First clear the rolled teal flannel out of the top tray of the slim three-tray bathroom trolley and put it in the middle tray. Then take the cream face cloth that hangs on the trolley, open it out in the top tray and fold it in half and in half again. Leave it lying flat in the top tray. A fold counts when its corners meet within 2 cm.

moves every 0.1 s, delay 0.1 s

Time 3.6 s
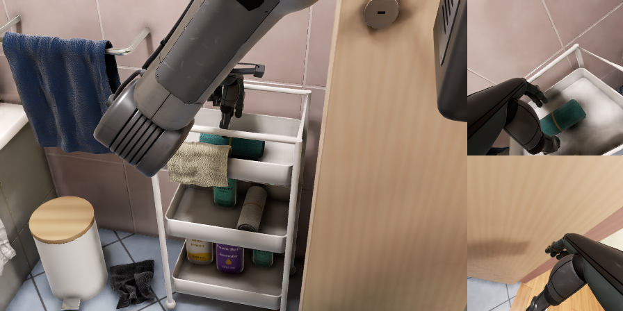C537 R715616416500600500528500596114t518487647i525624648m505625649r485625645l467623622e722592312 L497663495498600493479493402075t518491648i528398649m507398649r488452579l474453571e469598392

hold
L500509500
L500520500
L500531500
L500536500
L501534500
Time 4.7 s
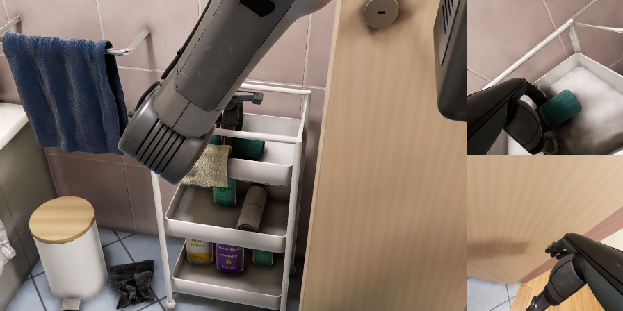C537 R715616416500600500528500596114t518487647i525624648m505625649r485625645l467623622e722592312 L496679495499600493479493403075t518491648i528398649m507398649r488452579l474453571e476603393

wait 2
Lt500496500i500503500m500503500
Lt500493500i500506500m500507500
Lt500490500i500509500m500510500
Lt500489500i500511500m500511500
Lt500490500i500511500m500511500
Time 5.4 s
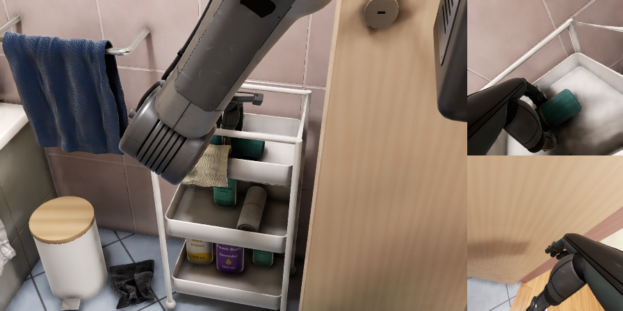C537 R715616416500600500528500596114t518487647i525624648m505625649r485625645l467623622e722592312 L496679495498600493479493402060t518483648i528405649m507406649r488452579l474453571e476603393

Lt500490500i500511500m500511500
Lt500491500i500511500m500512500
Lt500490500i500506500m500505500
Lt500496500i500506500m500505500
Lt500495500m500504500
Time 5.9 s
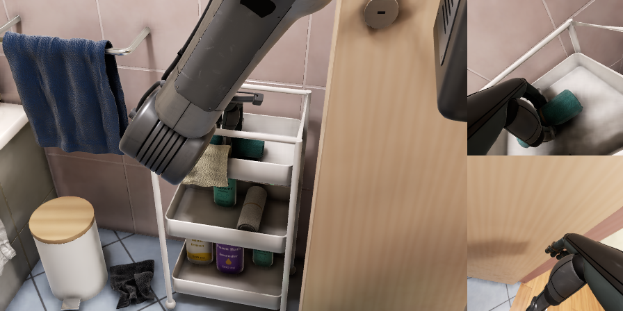C537 R715616416500600500528500596114t518487647i525624648m505625649r485625645l467623622e722592312 L496679495498600493479493402033t518470649i528419650m507419649r488452579l474453571e476603393

Lt500497499i500503499m500503499
Lt500490498i500505499m500505499r500500498l501500498
Lt501485496i499508498m500507497r500500496l501500497
Lt501485496
Lm500506498r500500496l501500497
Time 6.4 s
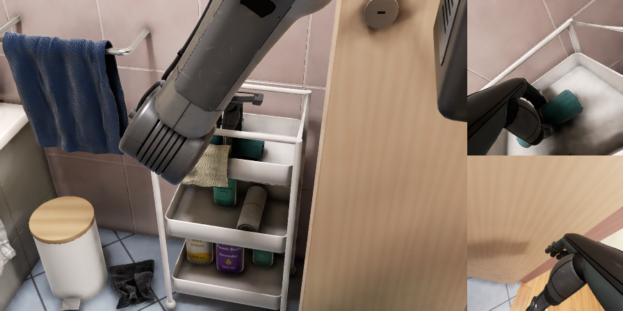C537 R715616416500600500528500596114t518487647i525624648m505625649r485625645l467623622e722592312 L496679495498600493479493402023t518465647i528424649m508424649r488452577l475453569e476603393

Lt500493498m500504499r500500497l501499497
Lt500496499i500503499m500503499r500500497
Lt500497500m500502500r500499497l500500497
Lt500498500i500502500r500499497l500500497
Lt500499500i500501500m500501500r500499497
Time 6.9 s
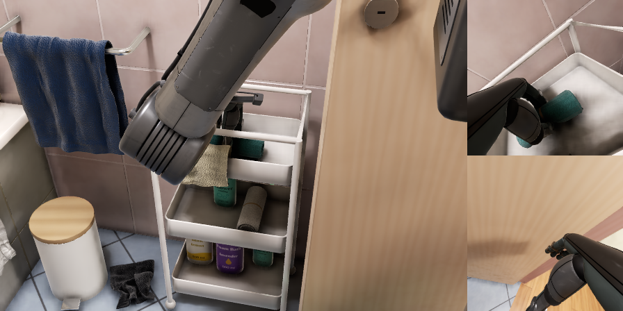C537 R715616416500600500528500596114t518487647i525624648m505625649r485625645l467623622e722592312 L496679495498600493479493402019t518462647i528426648m508425649r488452572l475452565e476603393

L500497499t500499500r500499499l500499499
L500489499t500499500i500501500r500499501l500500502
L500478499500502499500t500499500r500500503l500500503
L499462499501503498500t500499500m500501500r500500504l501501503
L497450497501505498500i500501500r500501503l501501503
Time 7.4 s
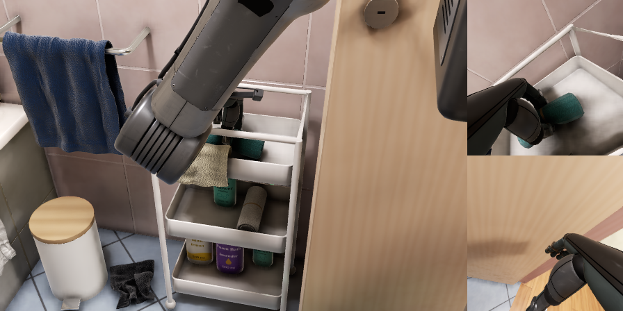C537 R715616416500600500528500596114t518487647i525624648m505625649r485625645l467623622e722592312 L497675495499600493478493403022t518465648i528425649m508425649r489451572l474452565e475602393

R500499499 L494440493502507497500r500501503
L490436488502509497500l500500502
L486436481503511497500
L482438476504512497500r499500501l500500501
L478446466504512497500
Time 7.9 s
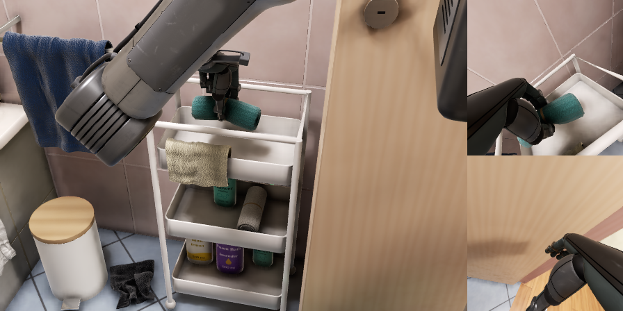C537 R715616416500600500528500596114t518487647i525624648m505625649r485625645l467623622e722592312 L493651491501600497467498406023t518466648i528425649m508425649r489452575l475453568e458591389

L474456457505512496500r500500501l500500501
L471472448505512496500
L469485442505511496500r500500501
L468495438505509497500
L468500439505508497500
